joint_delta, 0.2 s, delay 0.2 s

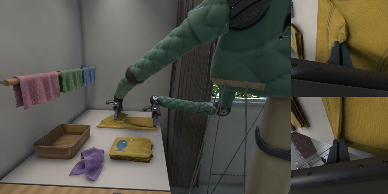R joints 3 13 -21 99 58 -100 -2, 525 -37 28, -37 60 -71, 37 -60 -71, 3. L joints 59 -3 -92 31 59 -106 71, 834 51 27, -37 60 -71, 37 -60 -71, 4. Torso joints 936. Base. Camera 35 839 494, 53 -81 -25, -83 -56 3

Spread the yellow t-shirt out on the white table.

R498498498509499497508522 L502519504536501488513520 B500500500
